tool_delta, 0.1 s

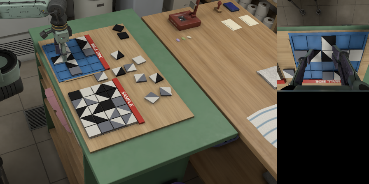R -268 1014 1236, 0 100 1, -43 0 90, 56. Base. Camera 1081, 5 70 71, 100 -8 0

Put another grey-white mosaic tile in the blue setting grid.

R464466496500500504500 B500500500
